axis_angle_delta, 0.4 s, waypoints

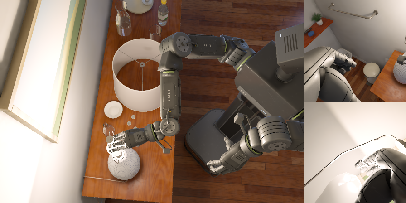R 692 -203 544, 52 -37 -77, 76 -21 61, 81, tips 12 -8 104, 18 87 105, 3 88 105, -11 88 102, -23 84 88. L 486 43 720, -8 -38 -92, -94 -27 19, 81, tips 13 7 104, 18 -85 105, 3 -87 105, -10 -87 102, -23 -85 87. Camera 743 23 1554, -24 -27 -93, -76 65 1

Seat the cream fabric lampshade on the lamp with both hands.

right position: -4.5 3.4 1.1; rotation: -0.26 -0.68 0.69 9.1; thumb: 0.0 0.0 0.0; index: 0.0 0.0 0.0; middle: 0.0 0.0 0.0; ring: 0.0 0.0 0.0; little: 0.0 0.2 -0.1
left position: 3.9 3.1 -4.5; rotation: -0.77 0.33 0.55 23.7; gripper: 7.7; thumb: 0.0 -0.1 0.0; index: 0.0 0.0 0.0; middle: 0.0 0.2 0.0; ring: 0.0 0.2 0.0; little: 0.0 0.1 0.0
